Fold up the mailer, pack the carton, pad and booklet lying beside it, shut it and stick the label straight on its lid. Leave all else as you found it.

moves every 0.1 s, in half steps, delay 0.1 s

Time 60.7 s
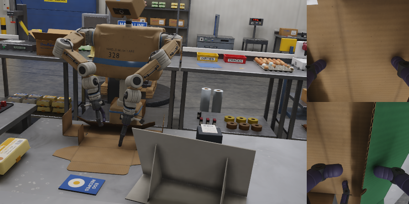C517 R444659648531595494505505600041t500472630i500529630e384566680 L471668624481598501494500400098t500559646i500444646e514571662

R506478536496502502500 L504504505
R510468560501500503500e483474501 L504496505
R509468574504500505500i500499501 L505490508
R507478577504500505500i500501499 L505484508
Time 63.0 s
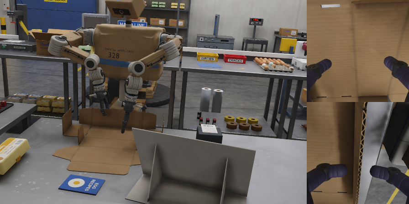C517 R444654674526597498505501600030t500477630i500524630e378562681 L474652627483598501495500400080t500548646i500452647e525555658

Rt500496500i500495500 L540444581507500493500t500496497i500511486
Ri500495500 L545470595510500492500t500494492i500504493
Ri500495500 L547488604511500493500t500491489i500503495
Ri500495500 L544498607513502494500t500492490
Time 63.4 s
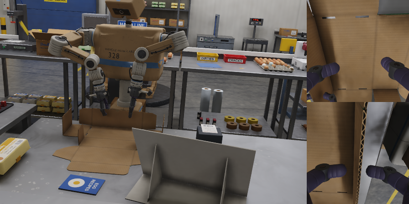C517 R444654674526597498505501600026t500476630i500518630e378562681 L482637644488599503495503400058t500542643i500467633e537544659

Ri500495500 L544502607513502494500t500497496i500501498
Ri500495500 L544502604512500496500t500499498e533502504
Ri500495500 L546500605512500496500t500499498e530500504
Ri500495500 L546500605513502494500t500498498i500501500e524506503
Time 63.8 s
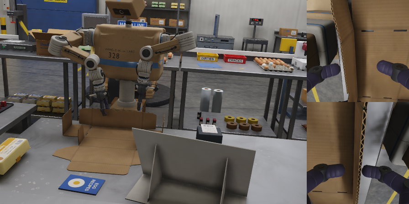C517 R445654674526597498505501600021t500474630i500512630e378562681 L491637666491599511495510401050t500535634i500468631e546545660

Ri500495500 L544504604513502494500t500499502i500504499e519512500
Ri500495500 L543512602512500496500t500501501i500499500e517518499
Rt500506500i500498499 L541522593510500495500t500499497i500499500
R499502502t500510497i500492494 L534544570t500499496
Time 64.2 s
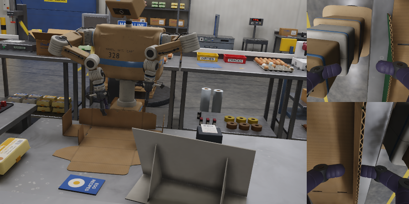C517 R445654674526597498505501600017t500474630i500508631e378562681 L499638685494598517495517402047t500533634i500470630e550546660

R499502502t500514494i500486489 L524564541
R500504500t500513493i500483487 L518574520498500499500
R500504500t500509496i500488492 L515572507496500500500
Rt500511496i500486492 L513556487493500503500
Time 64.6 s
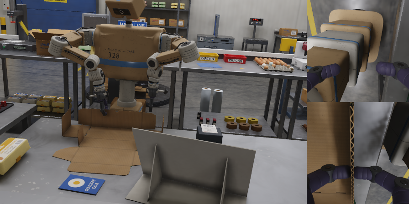C517 R444655674526597498505501600000t500484627i500500626e378563681 L506649697496598521495521402047t500533630i500469631e550559659

Rt500511496i500485492 L514536466491500504500
Rt500512495i500484491 L512518453489500503500
L508508449486500503500
L499502448486500503500e511486502
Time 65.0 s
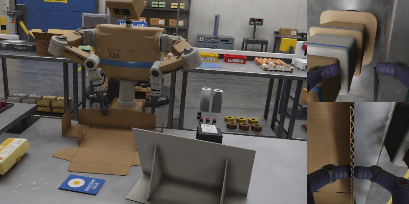C517 R444654673526597498505501600000t500485628i500501627e378563681 L509660692494599516495516401047t500533630i500469631e555566661

L492502448485498505500
R500506504503500499500 L483500452488498504500t500500501
L475498452490500505500
L467498454490500505500
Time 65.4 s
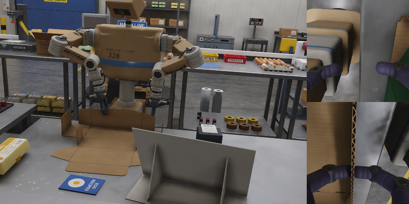C517 R445654673526596498505501600000t500485628i500500627e378563681 L508662680491599506495505400047t500532630i500469631e557564661

L466498460492500505500t500501500
L459496463497500505500
L458496469500500504500
L473496483t500501499
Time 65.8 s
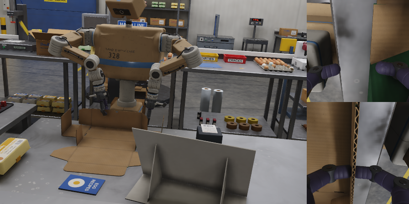C517 R445654673526596498505501600000t500485628i500500627e378563681 L501662670487599501495500400047t500533631i500469631e554564661

L490496496499500502500
hold
L499498502
L497498501t500496500i500505500
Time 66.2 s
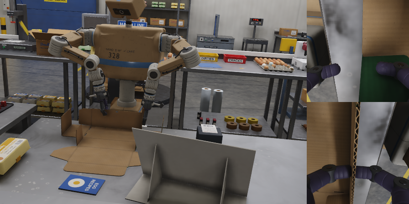C517 R445654673526596498505501600000t500485628i500500627e378563681 L497662668486599501495500400048t500533630i500469631e552564660

L487498499t500488500i500512500
L473498495t500489500i500512500
L466498498t500487500i500512500
L465496504501502503500t500499499i500503498
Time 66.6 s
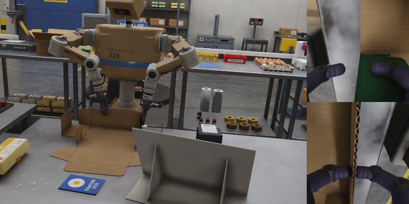C517 R445654673526596498505500600000t500485628i500501627e378563681 L496662667486599500495500400034t500526630i500475631e550564660

Ri500483488 L465496511500502507500t500495497i500509495
L465498518500500507500t500492494i500514491
L468498522t500488494i500516491
L470498522501500503500t500489495i500513494
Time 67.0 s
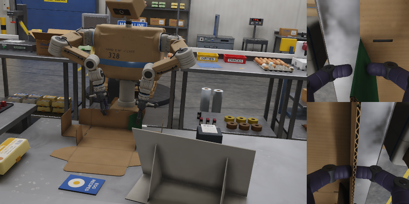C517 R445654673526596498505500600000t500485628i500501627e378563681 L488662668483598501495500400014t500518628i500488626e546566659

L465498518500500504500t500490497i500508499
L455498512t500493499i500503502
L448498508501502506500t500497500i500499502e459500498
L444498508501502506500t500498500i500498501e458504500
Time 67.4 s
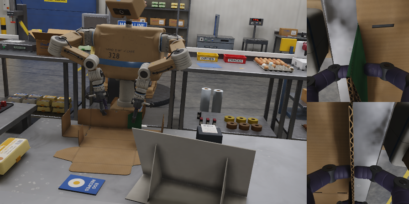C517 R444654673526597498505501600000t500485628i500501627e378563681 L481662670481598500496499400006t500515628i500492626e540567659

L443496509501500506500t500499500i500498501e460508501
L444498510501500506500t500499500i500498501e461508502
L465498507t500500501i500495503
Lt500501501
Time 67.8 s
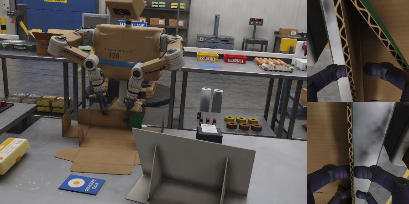C517 R444654673526596498505501600000t500485628i500501628e378563681 L469662671477597501495500400009t500515629i500490628e532568659

L500498500499500502500i500496502
hold
hold
hold
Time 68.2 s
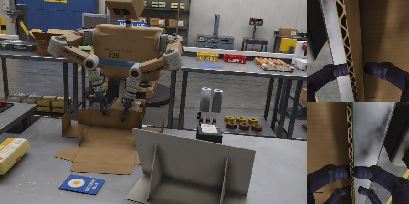C517 R444654673526596498505501600000t500485628i500501627e378563681 L467662671476597501495500400014t500516630i500485631e530568659

hold
R503500502t500508496i500488492 Lt500494500i500505500
R503494502t500502499i500496498
R503488502t500499500i500501500 Li500505500
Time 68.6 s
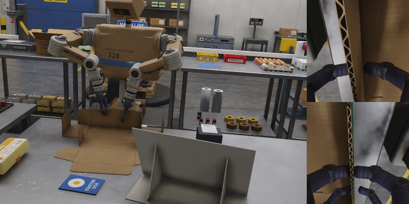C517 R444654673526596498505500600000t500485628i500500628e378563681 L467662671476597501495500400013t500515630i500485631e531568659

R502480504t500496500i500503500 Lt500501500i500505500
R496452507t500494501i500507500 Li500505500
R486430515502500504500t500483500i500522500e489444503 Li500505500e500500500
R457440539511498509500t500482505i500530501e476444509 L501498503t500498499i500502499
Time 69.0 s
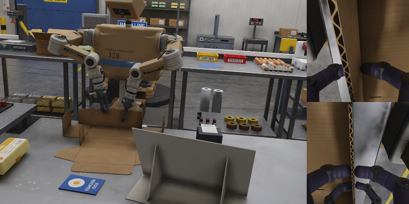C517 R444649674526596499505500600006t500482629i500504628e377559681 L468662671476597501495500400004t500512630i500492631e531568659

R428466564517496515500t500490501i500524502 Lt500493497i500507495
R410480578522494518500t500497501 L499500502500498500500t500489493i500514489
R409488580522494518500t500501500i500504501 L497502501500496500500t500487492i500518486
R412502578520494517500 L497504501500496500500
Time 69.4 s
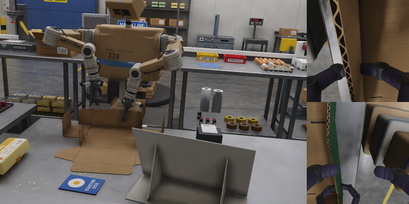C517 R431641685518598509503491600048t500467631i500531630e370550684 L468662671476597501496500400000t500509629i500494629e531568659

R419520570518494516500t500501499 L497504501500496500500t500488493i500519487
R442550549512496512500
R465572526503498507500 L499506502
R480578506496500502500e500552500
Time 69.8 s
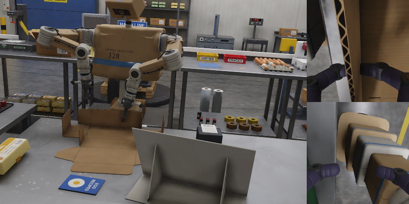C517 R414645699507598520501480598048t500468631i500532630e362553687 L467662671476597500498500400000t500509629i500494629e530569659

R483570490493500500500e495542504
R483544471489500498500e488526509
R483522455488500497500
R490508444485502498500
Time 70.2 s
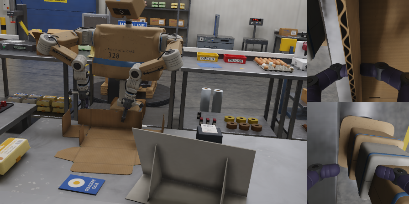C517 R410660696507598516501484599048t500468630i500532630e360562688 L467662671476597500498500400000t500509628i500494629e530569659

R501504442485502498500
R510502442485500498500
R516500444486500496500
R525498445487500494500
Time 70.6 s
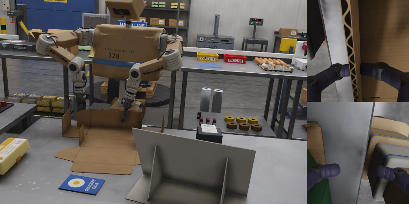C517 R409662684508599506501493600047t500468630i500532630e360563689 L467662671476597500498500400000t500509628i500494629e530569659

R531496449490500494500t500499500
R539496456494500494500
R544498463499500494500
R530498478
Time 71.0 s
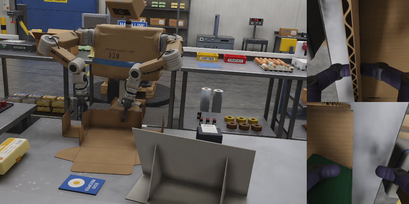C517 R415662673513599500501500600048t500468630i500532630e363564687 L467662671476597500498500400000t500509628i500494629e530569659

R510496495
hold
hold
Rt500499500
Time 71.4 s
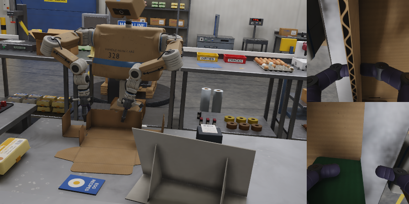C517 R419662670514599500501500600048t500468630i500532630e366564685 L467662671476597500498500400000t500509628i500494629e530569659

hold
R508498498t500511500i500488500
R521498492
R530498493499500497500t500511500i500488500
R536496499t500500499i500499499
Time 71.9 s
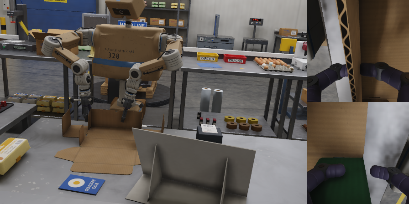C517 R422662668514599500501500600030t500476630i500522631e368564685 L467662671476597500498500400000t500509628i500494629e530569659

R535496505500500496500t500504497i500493496
R536496510499500494500t500509495i500485492
R534498516499500494500t500511495i500484492
R533498518500500496500t500507497i500490496
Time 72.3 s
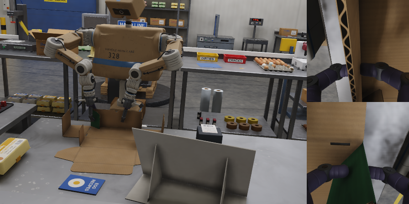C517 R428662669517599500502500600021t500480628i500517628e372566683 L467662671476597500498500400000t500509628i500494629e530569659

R536496515i500494498
R540496508499500497500t500502499i500496499e529502492
R543498503500498496500t500507499i500494501e531500491
R548498502500498496500i500495501
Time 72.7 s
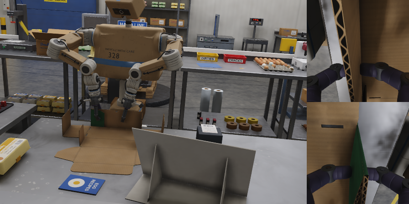C517 R436662671520598499502500600008t500485627i500509625e376567682 L467662671476597500498500400000t500509628i500494629e530569659

R557498502499500494500t500507500i500497502 Lt500488493i500518489
R562498505500500493500t500505499i500498500
R552498504t500504499i500499500 L498504499
R521498496t500496502i500507502 L499504497i500519488
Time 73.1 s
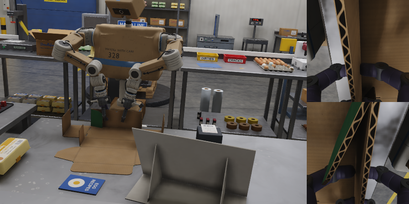C517 R446662671524597500501500600004t500488628i500509629e383568681 L467662671476597500498500400000t500509628i500494629e530569659

R505498496 L499504494
R498498499
hold
hold
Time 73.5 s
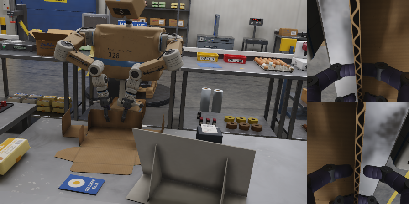C517 R449662671524597500501500600014t500485630i500515630e386569680 L467662670476597501498500400000t500509629i500494629e530569659

L499498502
hold
hold
hold
